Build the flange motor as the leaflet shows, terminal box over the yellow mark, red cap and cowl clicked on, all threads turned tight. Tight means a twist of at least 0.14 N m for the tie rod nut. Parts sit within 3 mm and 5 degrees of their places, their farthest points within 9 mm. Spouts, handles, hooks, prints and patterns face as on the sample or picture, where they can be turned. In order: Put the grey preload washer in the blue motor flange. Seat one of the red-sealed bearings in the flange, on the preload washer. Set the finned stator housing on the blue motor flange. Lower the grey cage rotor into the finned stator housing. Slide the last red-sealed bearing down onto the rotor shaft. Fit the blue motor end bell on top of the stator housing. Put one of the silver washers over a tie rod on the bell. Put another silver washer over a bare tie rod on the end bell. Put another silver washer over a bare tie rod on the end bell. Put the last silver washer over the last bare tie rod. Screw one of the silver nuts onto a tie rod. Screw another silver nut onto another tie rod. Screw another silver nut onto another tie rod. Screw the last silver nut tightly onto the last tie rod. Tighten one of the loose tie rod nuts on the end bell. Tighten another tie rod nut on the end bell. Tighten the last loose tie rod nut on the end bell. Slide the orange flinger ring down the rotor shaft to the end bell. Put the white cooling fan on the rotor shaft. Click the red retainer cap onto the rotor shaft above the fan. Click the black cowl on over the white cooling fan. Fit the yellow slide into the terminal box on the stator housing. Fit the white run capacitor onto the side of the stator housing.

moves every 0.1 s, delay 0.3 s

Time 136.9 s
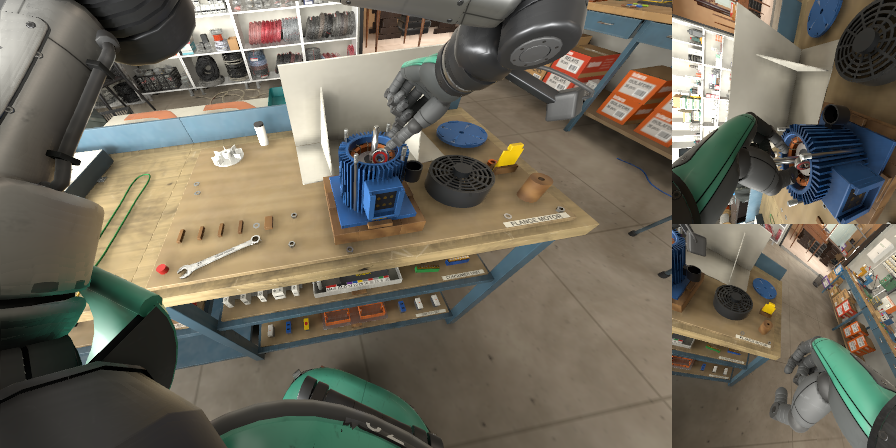C551 R603536276500600500519500598011t518529606i517566608m507543574r490540566l478539560e616532181 L519554341447584512478500402011t515472625i515434625m506456575r491460566l479461560e455501312 E521543

L498510501e499496498
L497509501e499498499
L495508501e499500500
L495507501
L495507501
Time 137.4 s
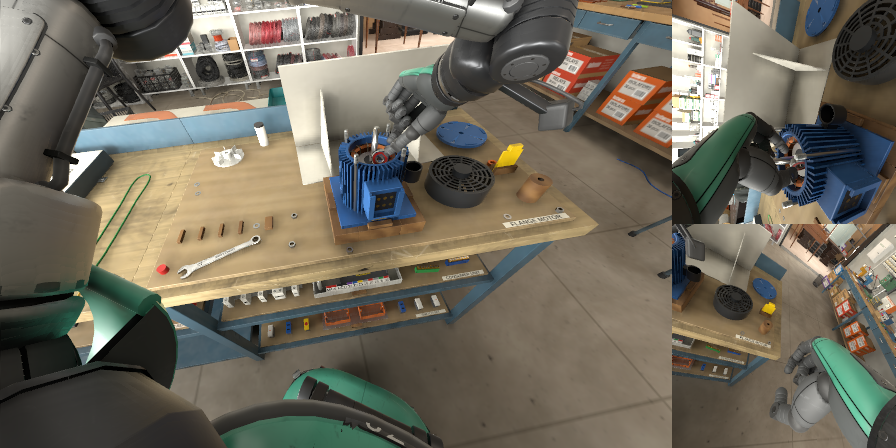C551 R603536276500600500519500598011t518529606i517566608m507543574r490540566l478539560e616533181 L519557341447584512478500402011t515472625i515434625m506456575r491460566l479461560e455500312 E521543

L496505501
L497503501
L499501500
hold
hold
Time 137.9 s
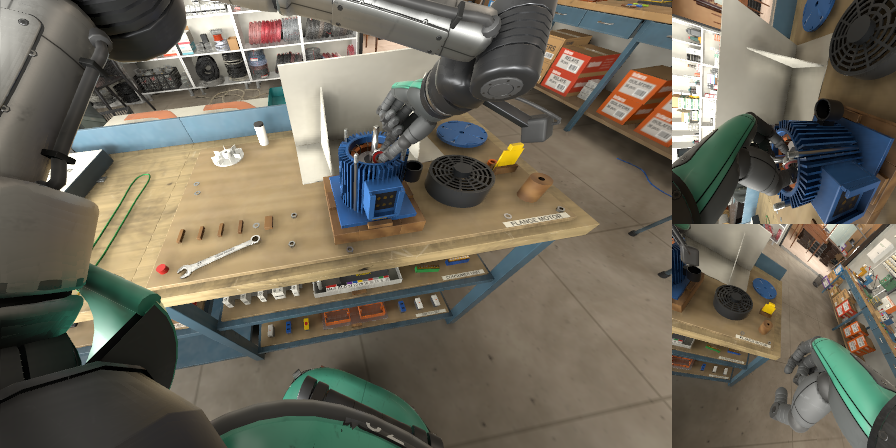C551 R603536276500600500519500598011t518529606i517566608m507543574r490540566l478539560e616532181 L517560342447584512478500402011t515472625i515434625m506456575r491460566l479461560e453500312 E521543

Lt500494500i500504500
hold
Lt500494500i500504500
Lt500495500i500504500
Lt500495500i500504500
Lt500495500i501504500
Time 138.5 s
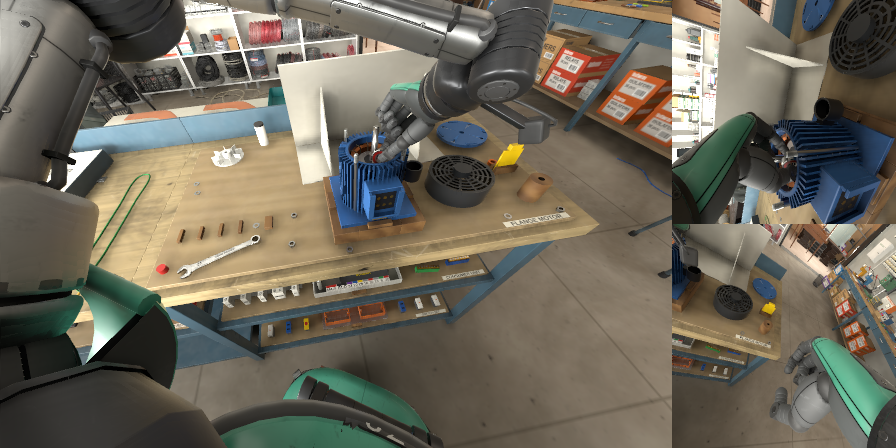C551 R603536276500600500519500598011t518529606i517566608m507543574r490540566l478539560e616532181 L517561342447584512478500402006t515468625i516437625m506456575r491460566l479461560e453500312 E521543

Lt500499500i500501500
Lt500494498i501506498m500500499r499500499l500500499
Lt501489496i502511496m500500497r499500497l501500497
Lt501486495i502514495r500500497
Lm500500497r500500497l501499497
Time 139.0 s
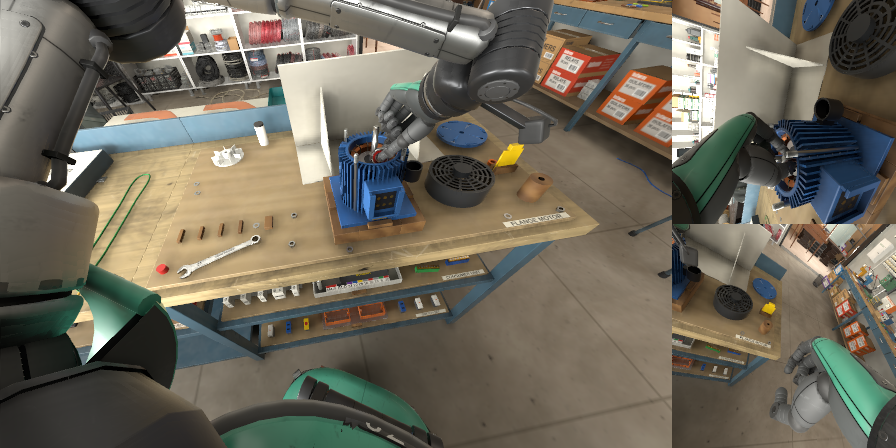C551 R603536276500600500519500598011t518529606i517566608m507543574r490540566l478539560e616532181 L517561342447584512478500402000t515463625i516440626m506456575r491460566l479461560e453500312 E521543

Lt501486495i502514495m500500497r500500497l501500497
Lm500500497r500500497l500500498
Lm500500497r500500497l500500498
hold
L500498500m500500497r500499497l500499498
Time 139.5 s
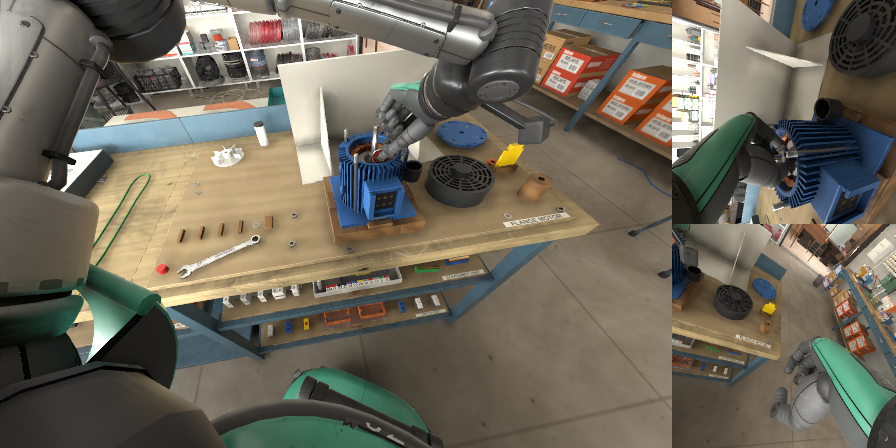C551 R603536276500600500519500598011t518529606i517566608m507543574r490540566l478539560e616532181 L517561342447584512478500402000t515462624i516442625m507456570r490460562l479460556e453500312 E521543

L500496500
L501493500m500500497l500499498
L502490499
L503487499m500500497r500499499l500499499
L503485499
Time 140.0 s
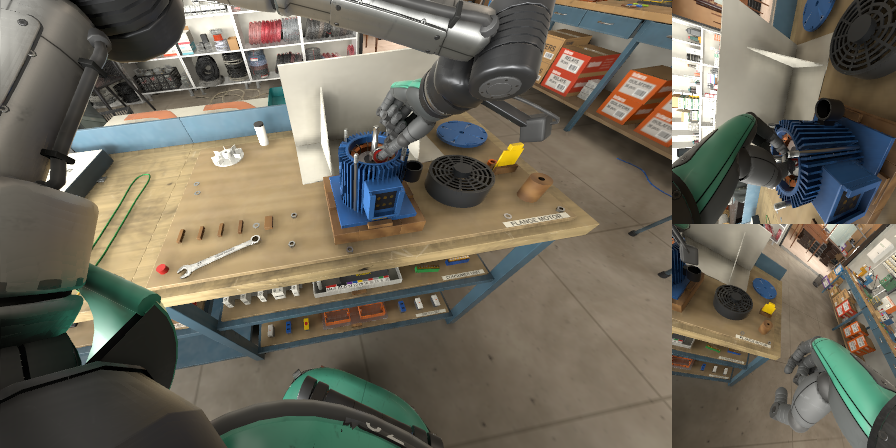C551 R603536276500600500519500598011t518529606i517566608m507543574r490540566l478539560e616532181 L517560342447584512478500402000t515462624i516442625m507456566r490459557l478460553e453500312 E521543

L502486499
L502488499m500499499r499499499
L501492500
hold
L500499500
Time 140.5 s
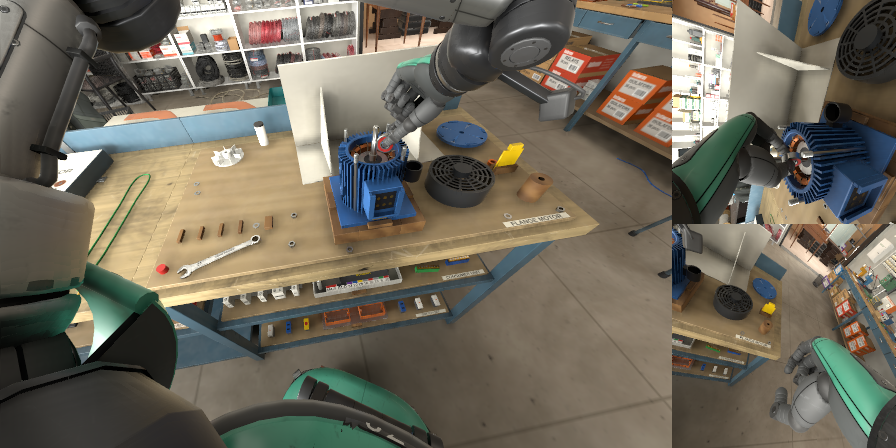C551 R603536276500600500519500598011t518529606i517566608m507543574r490540566l478539560e616532181 L518553341447584512478500402000t515462624i516442625m507456563r490458556l478458551e454498311 E521543

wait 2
L500494500
L500488499e500493496
L498481499e499485491
L496478498e496481488
L492481496502500499500e490485491
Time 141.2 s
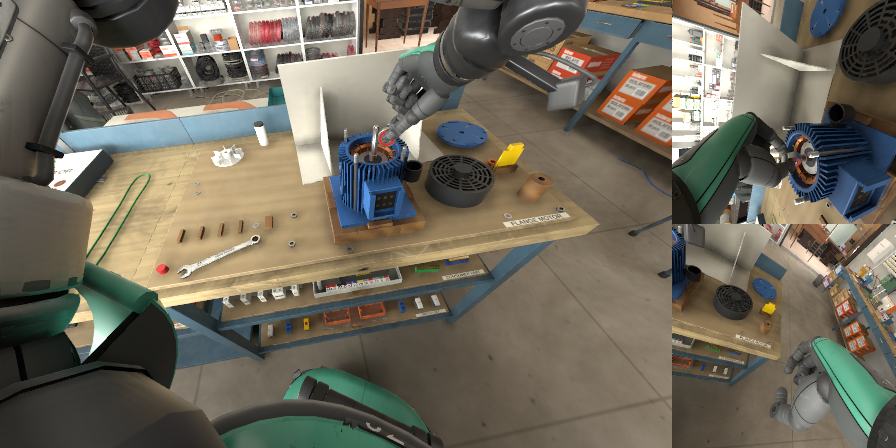C551 R603536276500600500519500598011t518529606i517566608m507543574r490540566l478539560e616532181 L518550341447584512478500402000t515462624i516442625m507455562r490458556l478458551e453497310 E521543

L488487495503501497500e483491495
L480495496504502496500e473495498
L473501497504502495500
L472506501504502495500
L473510506504502495500
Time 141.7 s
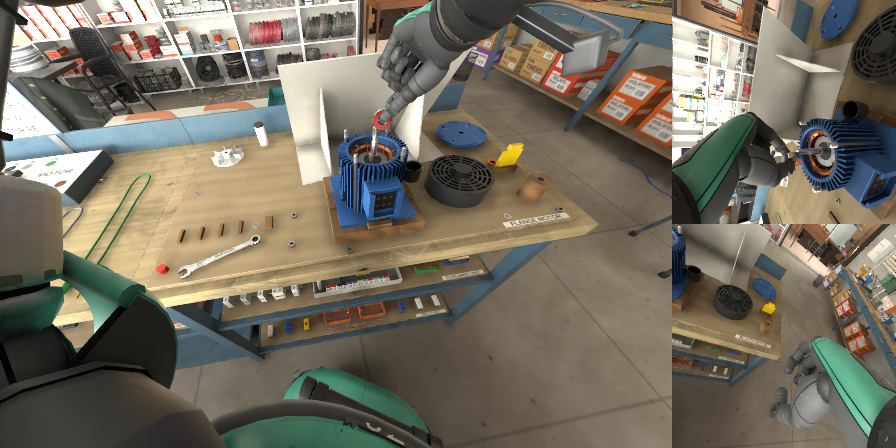C551 R603536276500600500519500598011t518529606i517566608m507543574r490540566l478539560e616532181 L514542340449585515477503403000t515462624i516442625m507455562r490458556l478458551e449490306 E521543

L471514510506502493500
L468517513508503490500
L465520516509504489500
L463521518509504490500
L463522519509504490500
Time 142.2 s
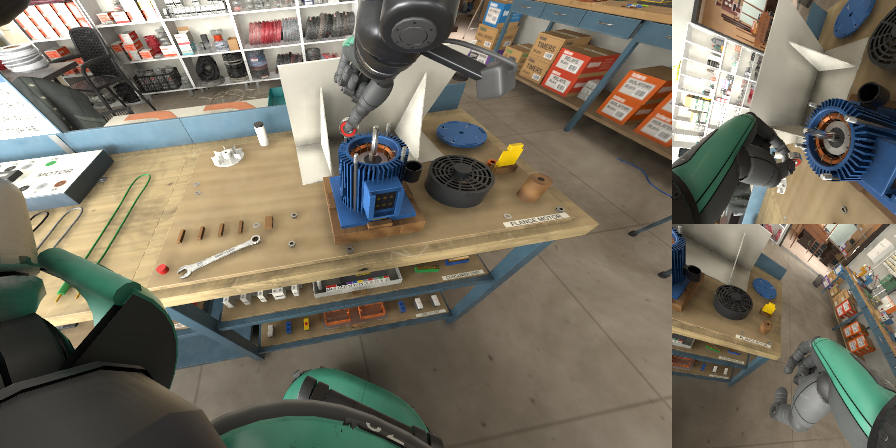C551 R603536276500600500519500598011t518529606i517566608m507543574r490540566l478539560e616532181 L500547343460588525474516405000t515462624i516442625m507455562r490458556l478458551e430493307 E521543

L464523519508504490500
L464523519508504490500
L464523519509503491500
Re500499500 L464523519509503490500e456552467
L464523520509504490500e461550460
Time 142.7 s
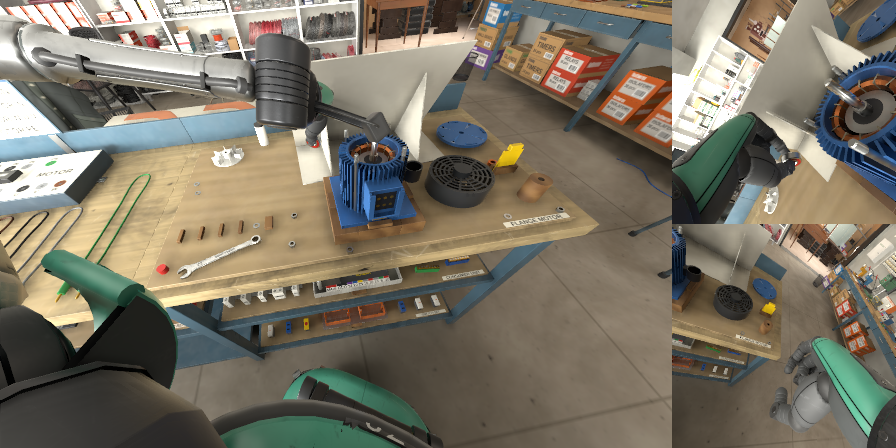C551 R603536276500600500519500598011t518529606i517566608m507543574r490540566l478539560e616532181 L480560354481588543472537412000t515462624i516442625m507455562r490458556l478458551e397514300 E521543

L462523521509503490500
L463522521509503490500
L463523521509503490500e482521462
L463523521509504491500e486513467
L463523520509504491500e491506475
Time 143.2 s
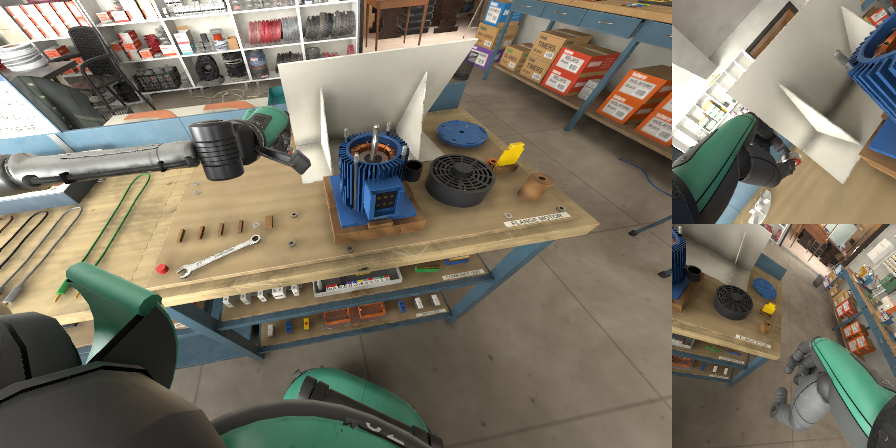C551 R603536276500600500519500598011t518529606i517566608m507543574r490540566l478539560e616532181 L463571364498583556474553419000t515462624i516442625m507455562r490458556l478458551e381533284 E521543

L465523519508504491500e495503484
L472520516507503492500e498500493
L480520511506502494500e500499501
L489518506504501496500e501497506
L495517503e503497509
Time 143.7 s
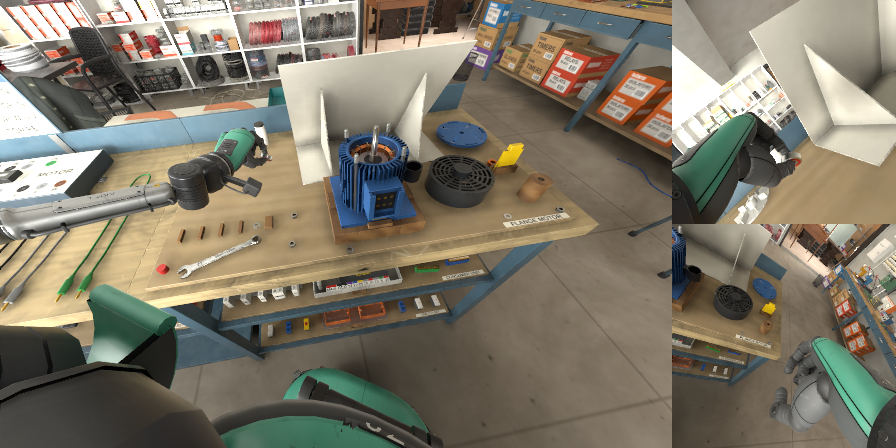C551 R603536276500600500519500598011t518529606i517566608m507543574r490540566l478539560e616532181 L445583375514573567479568430000t515462624i516442625m507455562r490458556l478458551e375540269 E521543

L498513502e502497509
L500511500
L500507500
hold
hold
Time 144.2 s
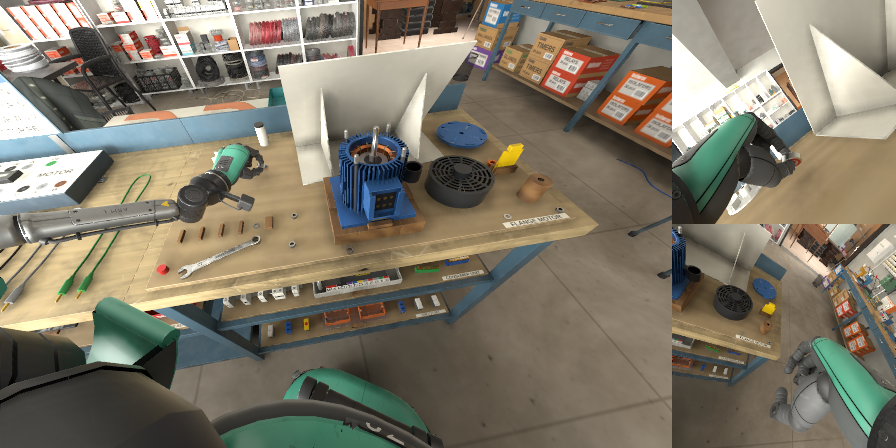C551 R603536276500600500519500598011t518529606i517566608m507543574r490540566l478539560e616532181 L440592378519569570481572433000t515462624i516442625m507455562r490458556l478458551e376538272 E521543

L501499499500501500500
Lt502486495r500499500
hold
L500500500
L499502500
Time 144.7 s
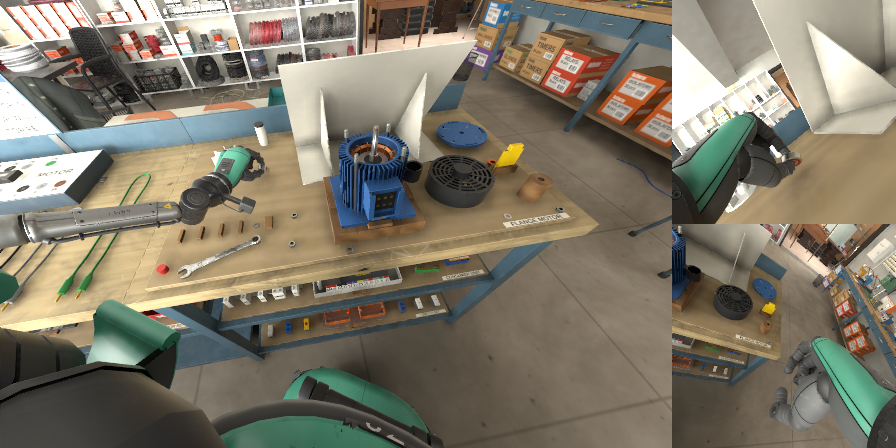C551 R603536276500600500519500598011t518529606i517566608m507543574r490540566l478539560e616532181 L440593378519569570481572433000t515462624i516442625m507455562r490457556l478458551e376538273 E521543

L499505500
L500506501
L500506501
hold
hold
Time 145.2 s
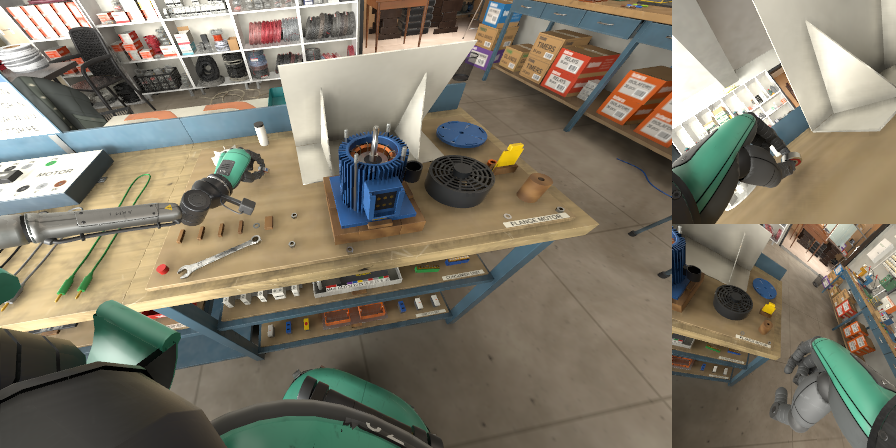C551 R603536276500600500519500598011t518529606i517566608m507543574r490540566l478539560e616532181 L440595378519569570481572433000t516462624i516442625m507455562r490457556l478458551e376538274 E521543

hold
hold
L500501500
L500502500t501489496i501510497
Lt500496499i500503499
L500500499t500501500i500500499
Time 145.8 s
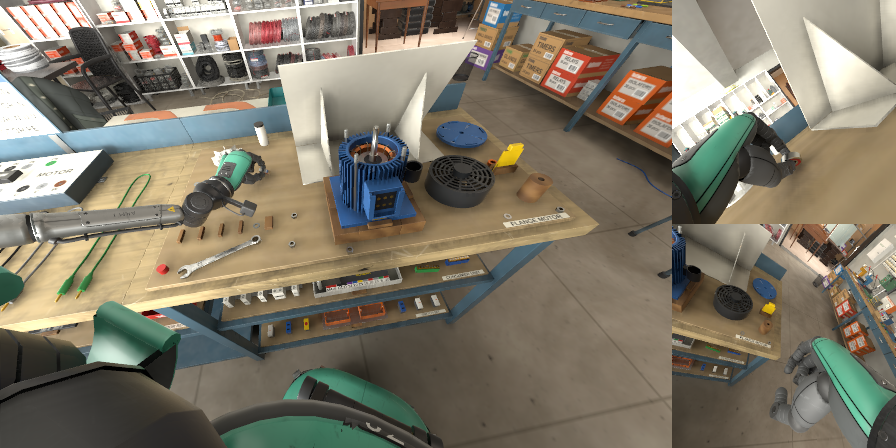C551 R603536276500600500519500598011t518529606i517566608m507543574r490540566l478539560e616532181 L440596378519569570481572434000t516462624i516442625m507455562r490457556l478458551e377538274 E521543

L499499497t500502500i500499500
L498499494t500502500i500499500
L498499492t500502500i500498500
L498498491t500507500i499495500m500500502r500501501l500501501
L497498490t500507500i499495500m500503504r500500503l500500503
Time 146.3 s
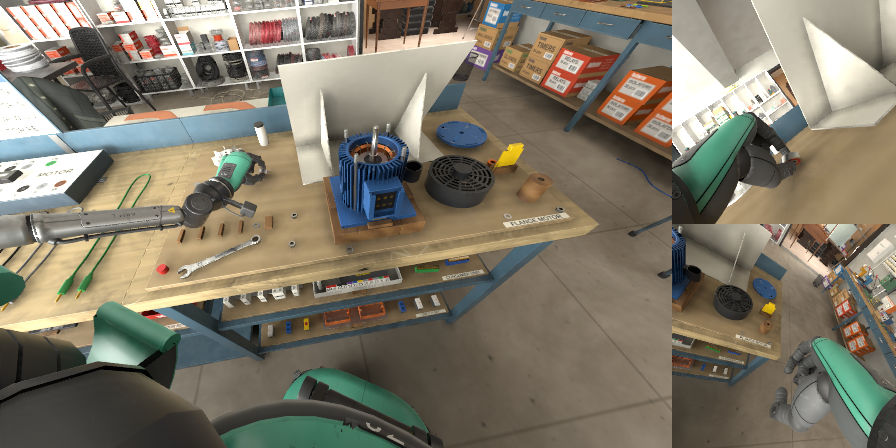C551 R603536276500600500519500598011t518529606i517566608m507543574r490540566l478539560e616532181 L440596377519569570481572433001t515464625i516440625m507455562r490457556l478458551e376538273 E521543

L497497490m500501505r500501504l501502505
L497494490i500499500m499501508r500501503l501501503
L498490491r500503504l500500502
L498489492m500500505r500502504l501501503
L499490495r500502503
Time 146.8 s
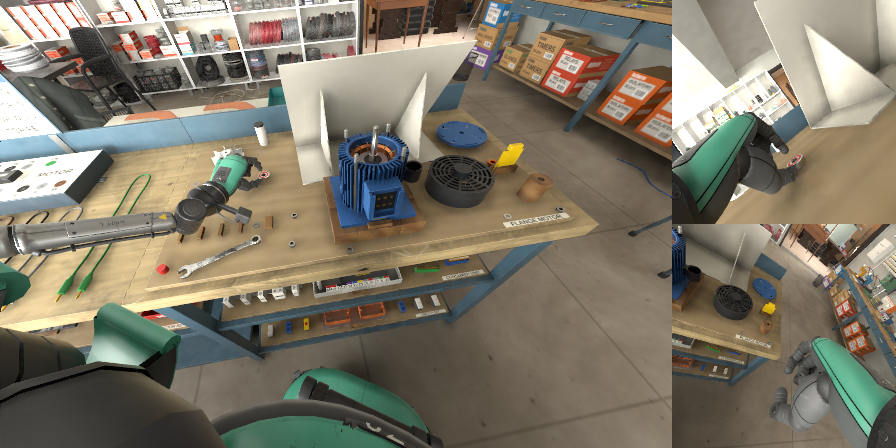C551 R603536276500600500519500598011t518529606i517566608m507543574r490540566l478539560e616532181 L439595373519569570481572434010t515471625i515435625m507457566r490458559l478459554e375538269 E521543

L499494497m500500502r500500502l501501503
Lr500500502
Lm500499501
Lm500499501r500499501
L500500501499500500500t500503500i500497500
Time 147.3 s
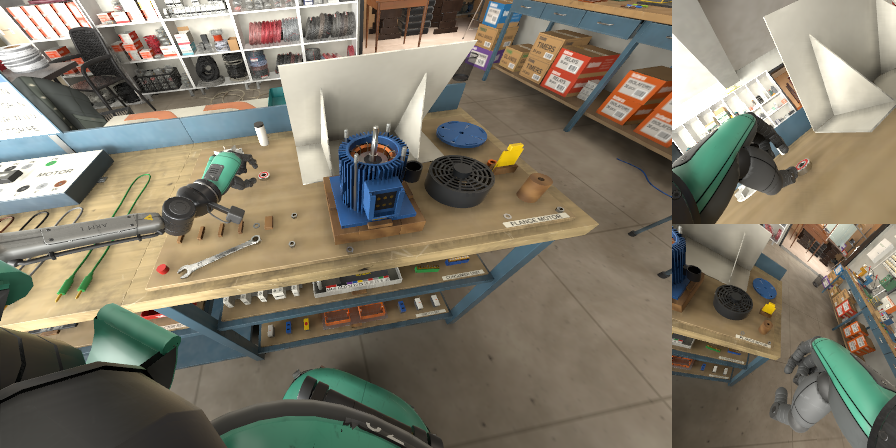C551 R603536276500600500519500598011t518529606i517566608m507543574r490540566l478539560e616532181 L438591369519569570481572433011t515472625i515435625m507457573r490461564l479461558e373538263 E521543

L500499503496499500500t500508500i500492500
L501498506491498500500t500508500
L501497508486498501500
L502496510483498501500
L502495510483498501500
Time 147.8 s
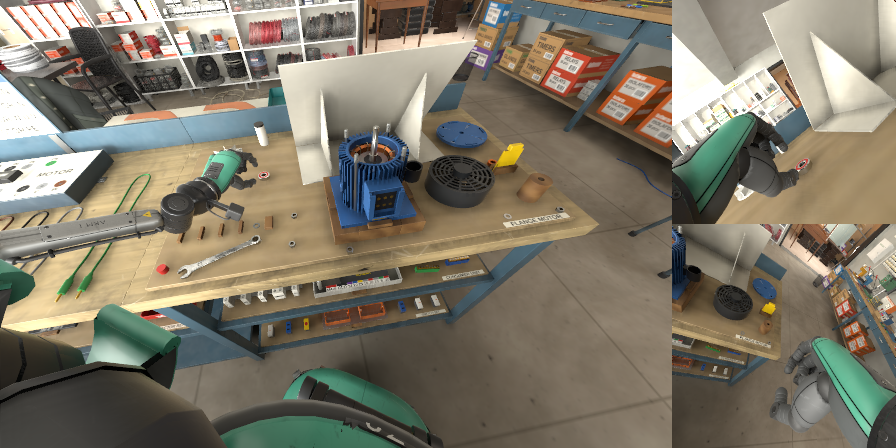C551 R603536276500600500519500598011t518529606i517566608m507543574r490540566l478539560e616532181 L438591370519572567482569430019t515477625i515429625m506456574r490460566l479461560e373538263 E521543

L503496510482497501500
L502497510482497501500
L503497511481498501500
L502497511481498501500
L503497510481498501500
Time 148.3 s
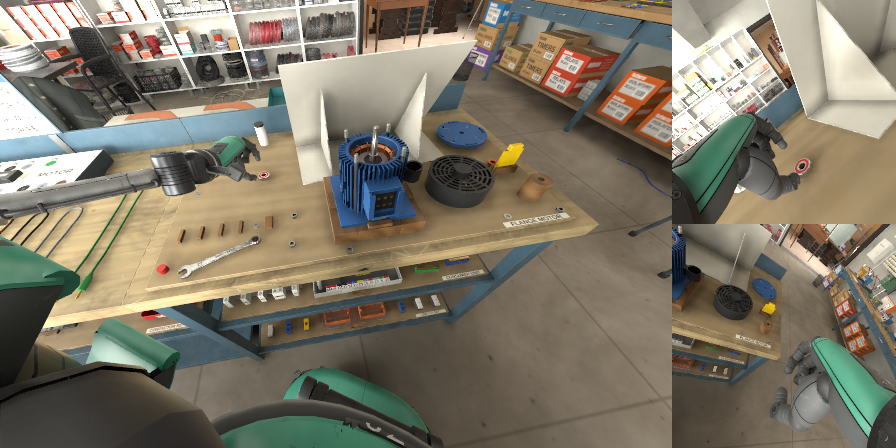C551 R603536276500600500519500598011t518529606i517566608m507543574r490540566l478539560e616532181 L439589375515589544485546412023t515480625i515427625m506456574r490460566l479461560e374535268 E521543

L503497510482497501500
L503497510483498501500
L502497509485498500500
L501497507488498500500
L500498504493499500500
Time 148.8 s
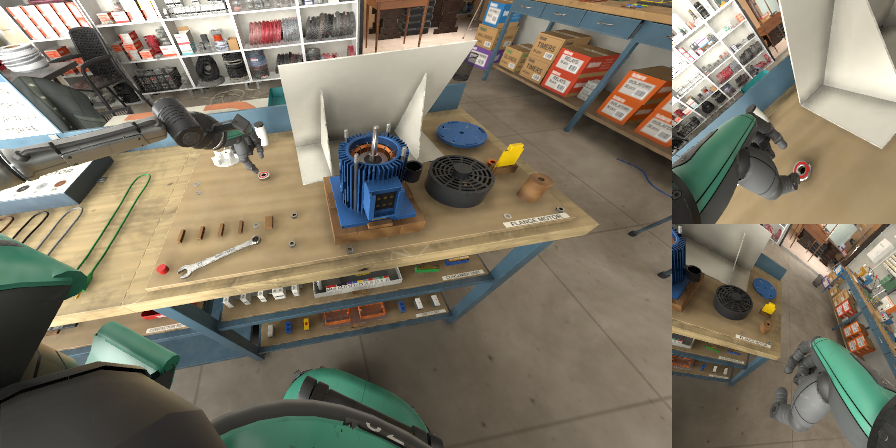C551 R603536276500600500519500598011t518529606i517566608m507543574r490540566l478539560e616532181 L440588380512599510489511401024t515480625i515427625m506456574r490460566l479461560e380535282 E521543

L500499501
hold
hold
hold
Lt500503501i500495501
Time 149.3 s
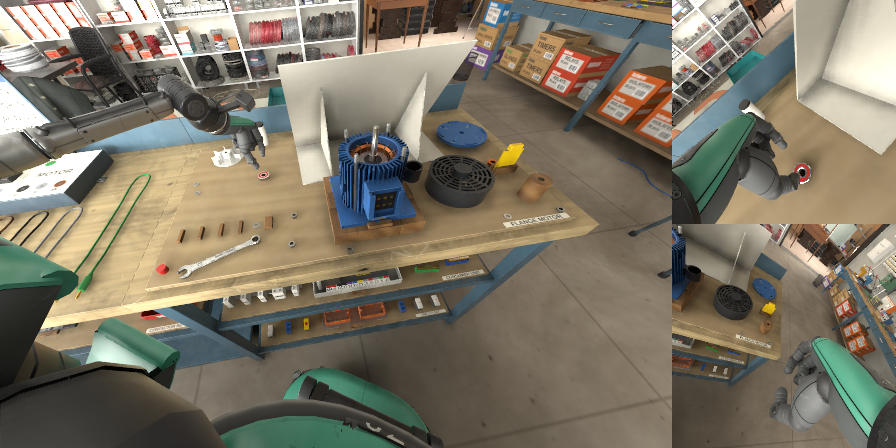C551 R603536276500600500519500598011t518529606i517566608m507543574r490540566l478539560e616532181 L440588381512599498490500400024t515480625i515427625m506456574r490460566l479461560e383536287 E521543

L500500500t499513502i499485502
Lt500524500i500475500
Lt500526497i500475497
Lt501519497
hold
hold
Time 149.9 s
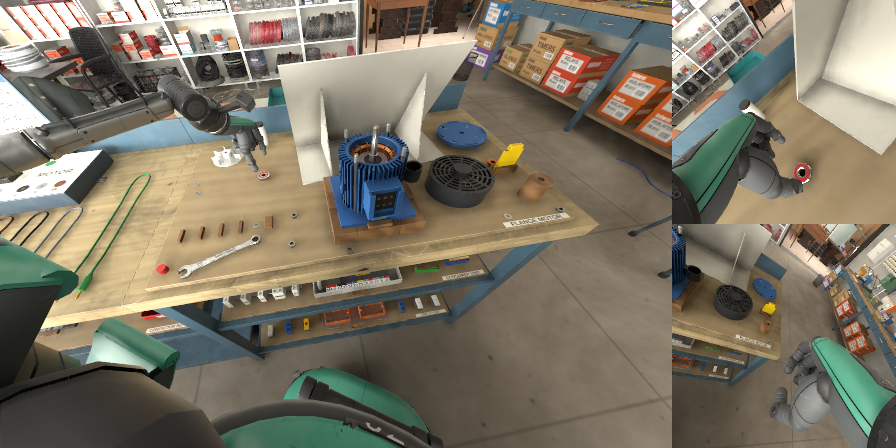C551 R603536276500600500519500598011t518529606i517566608m507543574r490540566l478539560e616532181 L440588381512599499490500400045t515493626i514410627m506456574r490460566l479461560e383536287 E521543

hold
L500504500t499493501i500503501
L500508500t499488501i500508501
L500507500t500486500i500511501
L500503500t500488495i500512498
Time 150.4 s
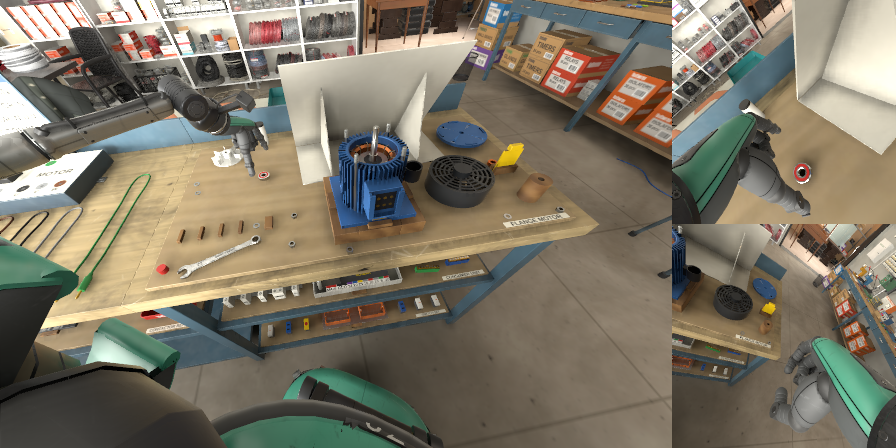C551 R603536276500600500519500598011t518529606i517566608m507543574r490540566l478539560e616532181 L440588381512599499490500400071t515512623i515395624m506456574r490460566l479461560e383536287 E521543

Lt500488489i500512491
L500500499t501488484i501513484
Lt501491487i501511485
Li501508492
Lt500497498i500503498
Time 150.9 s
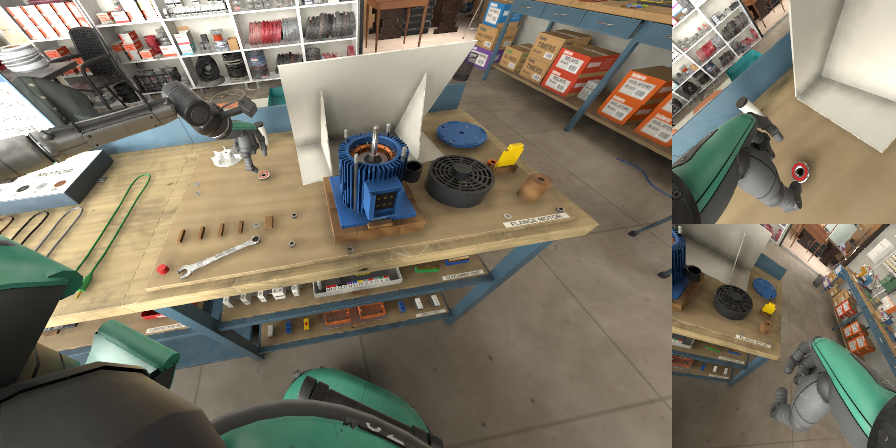C551 R603536276500600500519500598011t518529606i517566608m507543574r490540566l478539560e616532181 L440590381512599499490500400039t515490616i515415619m506456574r490460566l479461560e383536287 E521543

L500502499
L499506497t500495499i500503499m500500499r500500499l500500499
L499514494t500498500i500501500m500501500r500501500l500499500
L499521493t500498499i500503499m500500499r500500499l500500499
L500524495t500501500i500499500m500500501r500500501l500500501
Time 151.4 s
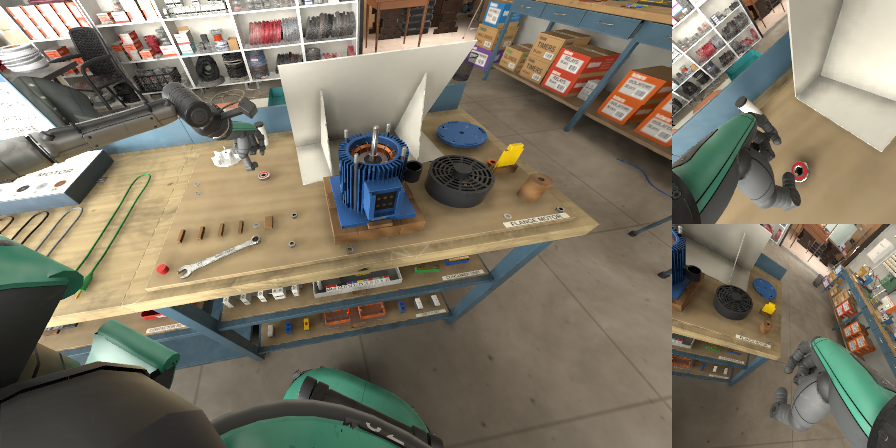C551 R603536276500600500519500598011t518529606i517566608m507543574r490540566l478539560e616532181 L440591381512599499490500400026t516482607i516425608m506456574r490460566l479461560e383536287 E521543

L500521497i500499500
L500517499
L500512500
L500506500m500500499
L500503500
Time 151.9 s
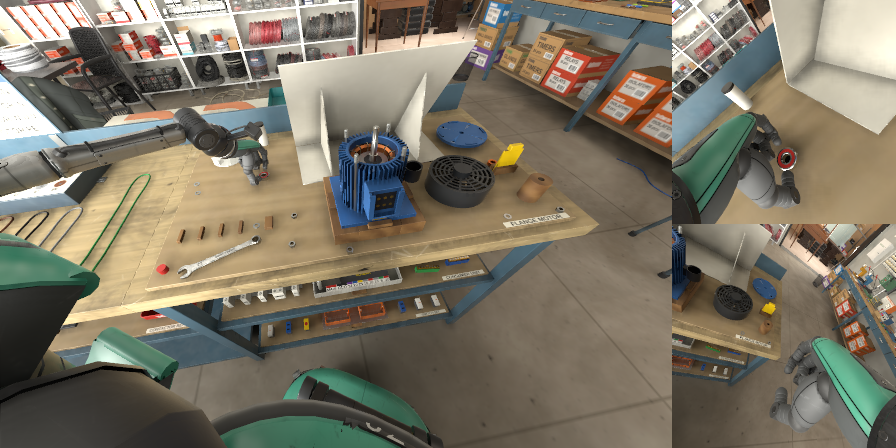C551 R603536276500600500519500598011t518529606i517566608m507543574r490540566l478539560e616532181 L440602378512599499490500400024t516480606i516426607m506456575r490460566l478461560e383537286 E521543

hold
Lt501500501i500500501
hold
L500501500
L500499500i500501501
L500498500t501496500i500505500
hold
Lt501495500i501505500
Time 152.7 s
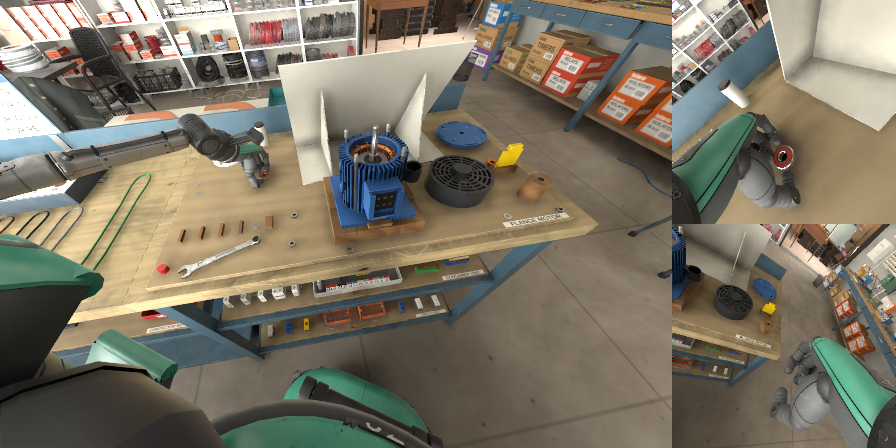C551 R603536276500600500519500598011t518529606i517566608m507543574r490540566l478539560e616532181 L440603379512599499490500400024t516480606i517426607m506456574r490460566l478461560e383538287 E521543

Lt500497500i501505500
Lt500499500i500502500
Lt499499499i500503498r500500499l501500499
Lt500493497i501508496m500500497r500500497l501500497
Lt501487495i502512494
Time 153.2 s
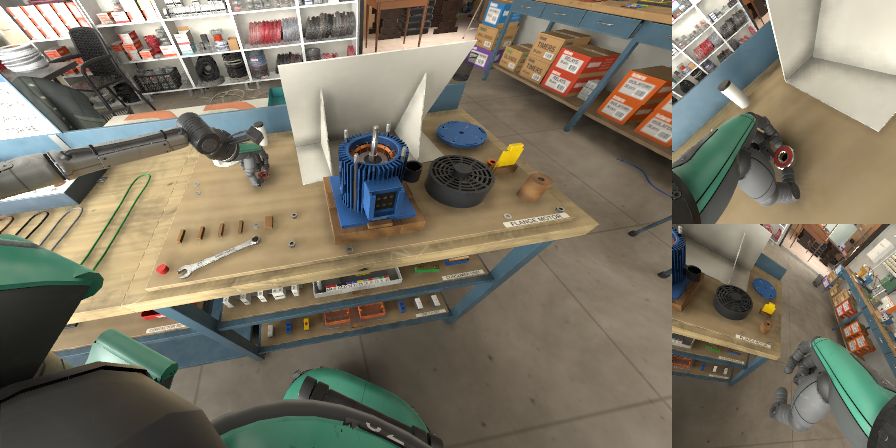C551 R603536276500600500519500598011t518529606i517566608m507543574r490540566l478539560e616532181 L440603379512599499490500400016t517476607i517432608m506456574r490460566l478461560e383538287 E521543

Lm500500497r500500497l501500497
Lt501486495i502514494m500500497r500500497l501500497
Lm500500497r500500497
Lm500500497r500500497l500500498
Lm500500497r500500497l500500498
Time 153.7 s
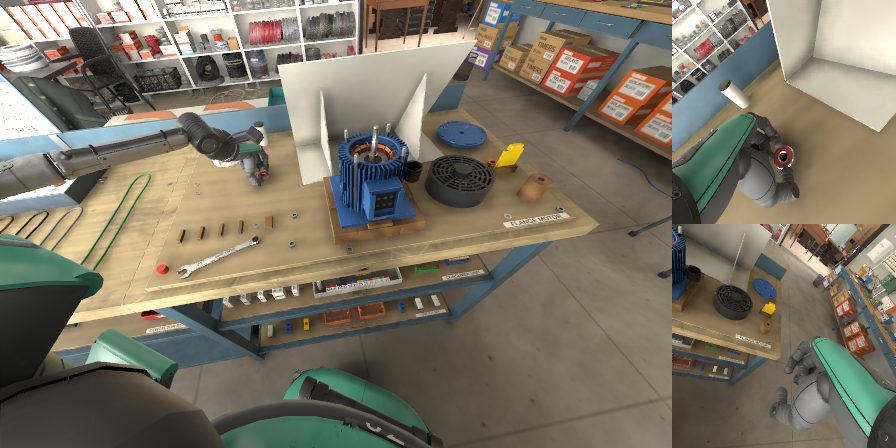C551 R603536276500600500519500598011t518529606i517566608m507543574r490540566l478539560e616532181 L440603379512599499490500400015t517475606i517433607m506456571r490460563l479461557e383538287 E521543

L500496500
L500491500m500500497r500499498l500499498
L503482498
L508474496
L519469491m500499498r499499499l500499499
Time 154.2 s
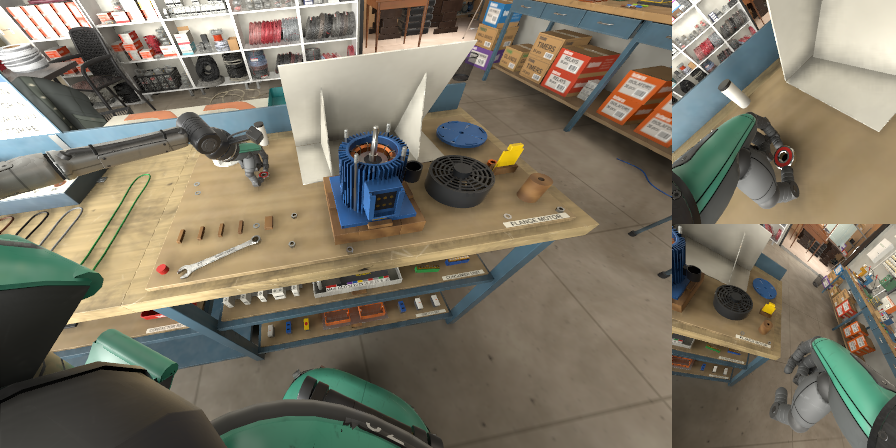C551 R603536276500600500519500598011t518529606i517566608m507543574r490540566l478539560e616532181 L440602379512599499490500400015t517475607i517433607m506456566r490460559l479461553e383538286 E521543

L530469486
L538469483
L541468482500500501500r500499499l500499499
L541468481
L541468481e513494518
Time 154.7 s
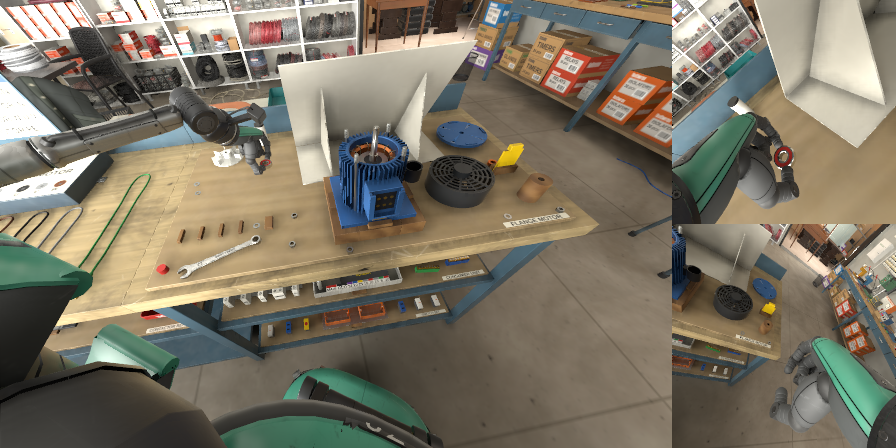C551 R603536276500600500519500598011t518529606i517566608m507543574r490540566l478539560e616532181 L447589375512599499490500400015t517475607i517433608m506455563r490459557l478459552e383536287 E521543

L541468481
L541468481
L541468481
L541468482
L541468482
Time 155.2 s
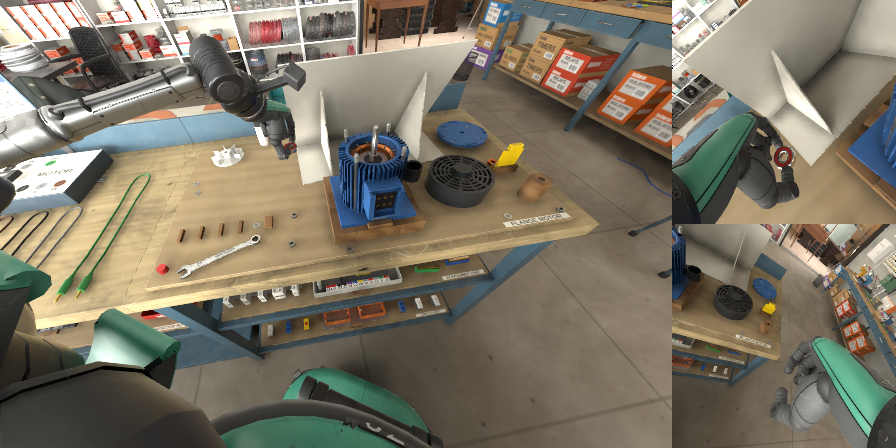C551 R603536276500600500519500598011t518529606i517566608m507543574r490540566l478539560e616532181 L469572365512599499491501400015t517475607i517433608m506455563r490458556l478458551e389534295 E521543

L540468481e532484523
L540467481
L541468481
L538471483
L533474485
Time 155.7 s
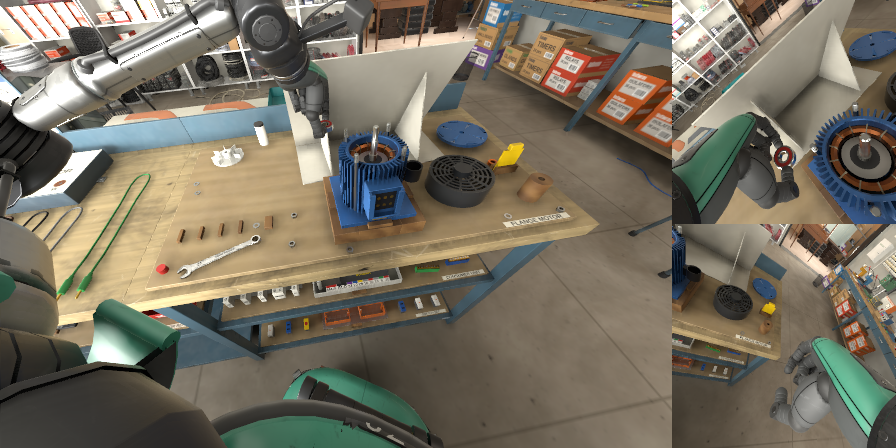C551 R603536276500600500519500598011t518529606i517566608m507543574r490540566l478539560e616532181 L491556356512599499490500400015t517475607i517433608m506455563r490458556l478458551e402529307 E521543

L525483489
L518493492
L510503495
L503509498
L500508500
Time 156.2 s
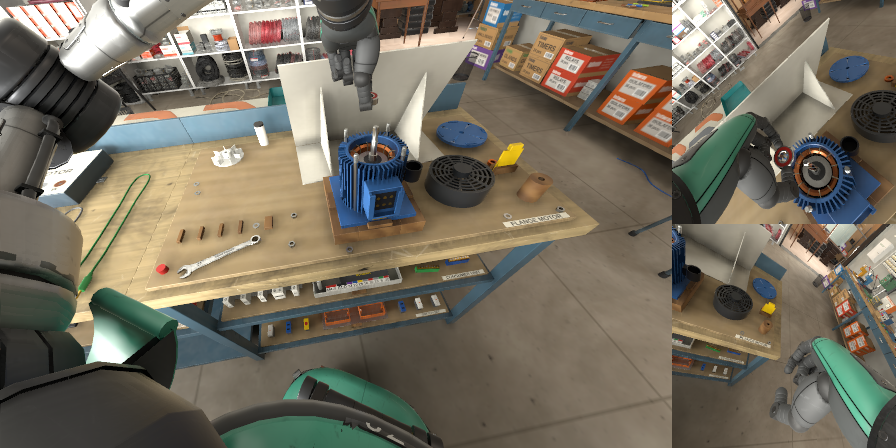C551 R603536276500600500519500598011t518529606i517566608m507543574r490540566l478539560e616532181 L509542347512599499490500400015t517475607i517433608m506455563r490458556l478458551e419522315 E521543

hold
hold
L500505500
L499510500
L499514500e496503499
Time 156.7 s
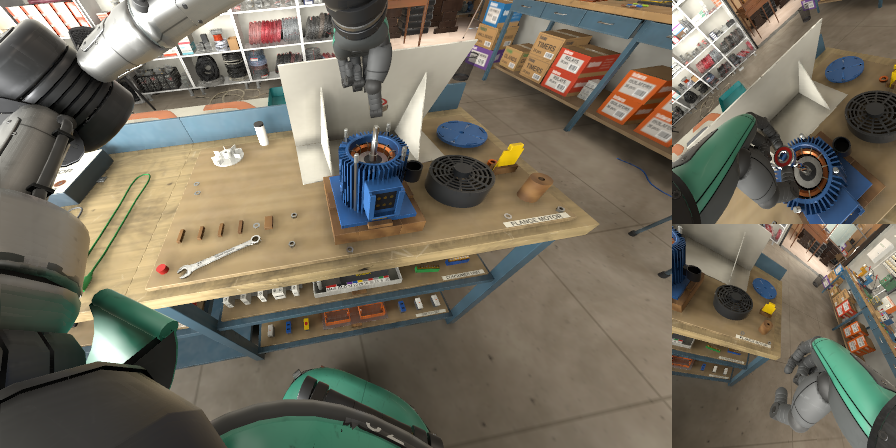C551 R603536276500600500519500598011t518529606i517566608m507543574r490540566l478539560e616532181 L512544346512599499490500400015t517475607i517433608m506455563r490458556l478458551e422522316 E521543

L499515501e496503499
L500513500
L500511500
L500508500
L499507500
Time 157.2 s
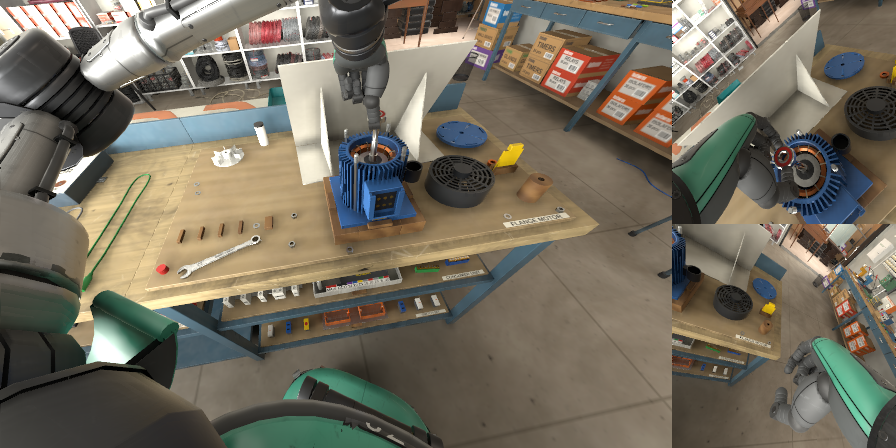C551 R603536276500600500519500598011t518529606i517566608m507543574r490540566l478539560e616532181 L511550346512599499490500400015t517475607i517433608m506455563r490458556l478458551e420524316 E521543

hold
L500501500
hold
hold
L500505500
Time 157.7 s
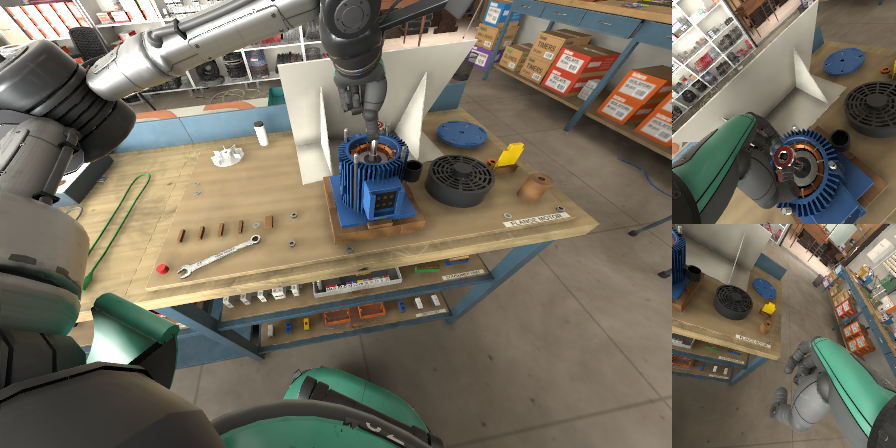C551 R603536276500600500519500598011t518529606i517566608m507543574r490540566l478539560e616532181 L511554346512599499490500400015t517475607i517433608m506455563r490458556l478458551e419526316 E521543

L499510500
L499516499
L499518499
L499517500
L499513500
L500507500
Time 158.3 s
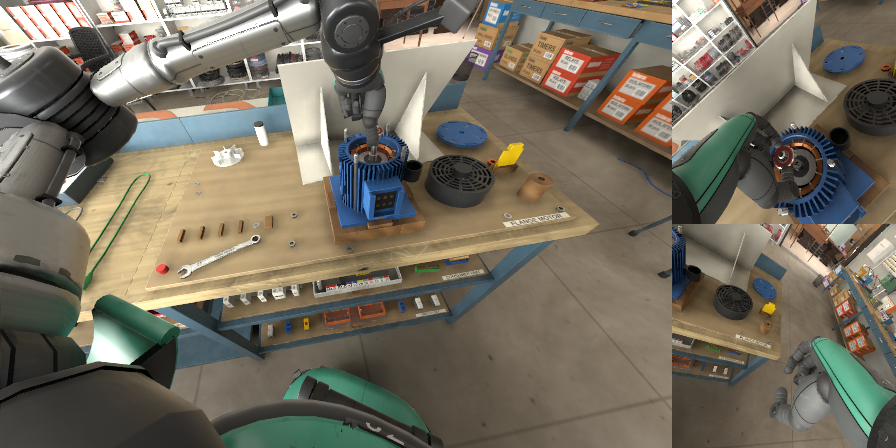C551 R603536276500600500519500598011t518529606i517566608m507543574r490540566l478539560e616532181 L511557346512599499490500400015t517474607i517433607m506455563r490458556l478458551e419527316 E521543

hold
L500501500
hold
hold
hold
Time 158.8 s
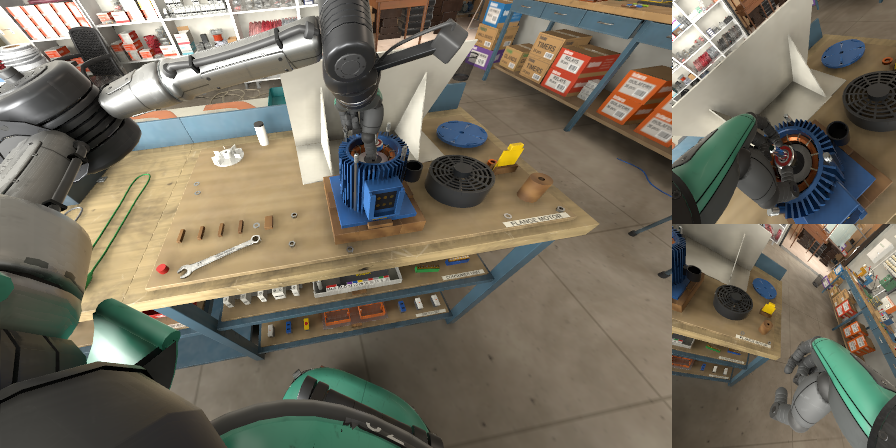C551 R603536276500600500519500598011t518529606i517566608m507543574r490540566l478539560e616532181 L511562346512599499490500400015t517474606i517433607m506455563r490458556l478458551e418530316 E521543

L500500500t501490496i502511496r500499500
Lt500497499i500504499
Lt500501500i500499500r500501500
Lt500502500r500501500
Li500498500
Lt499503500i499498500
Lt499505501i499495500m500500502r500500501l500501501
Lt499504500m500501506r500501504
Lm500502507l501502505
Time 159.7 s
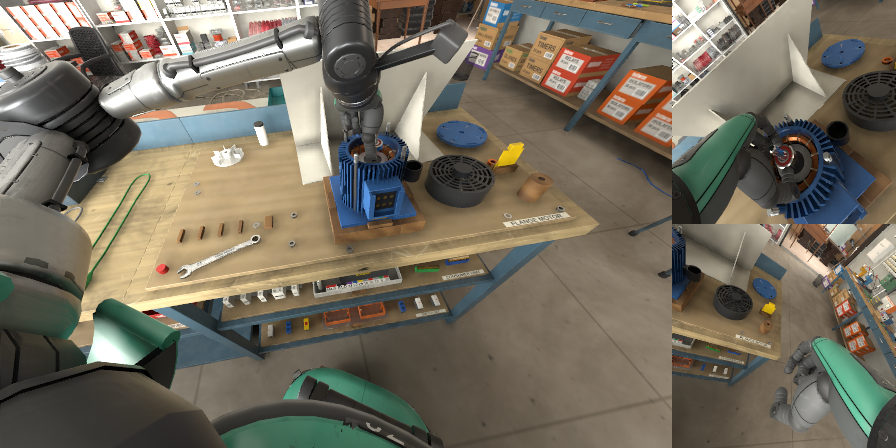C551 R603536276500600500519500598011t518529606i517566608m507543574r490540566l478539560e616532181 L511563346512599499490500400018t517476606i517431608m506455563r490458556l478458551e418530316 E521543

Lm500501507r500501507l501501503
Lm500500505l501501506
L500497500m500499504r500500504
L501494500500500501500r500500502l500501504
L502493500
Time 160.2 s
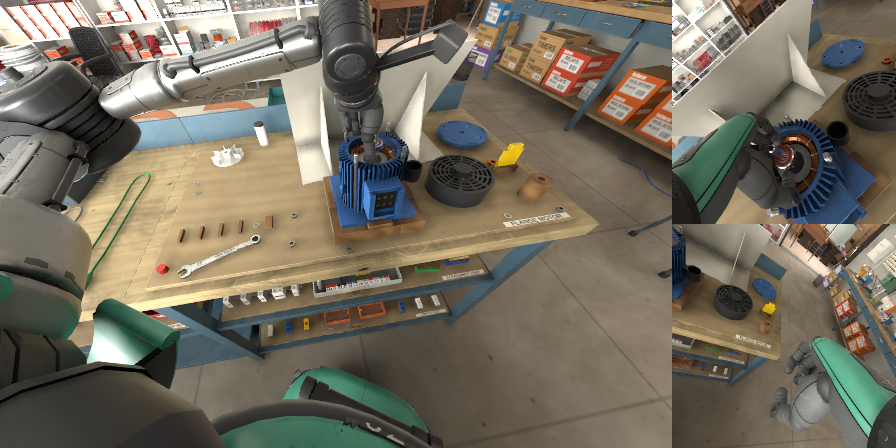C551 R603536276500600500519500598011t518529606i517566608m507543574r490540566l478539560e616532181 L511563346512599499490500400024t516481606i516426608m506457570r490460561l479460555e418530316 E521543

L502493500500500501500r500500501
L501496500500500501500
L500498500
hold
hold
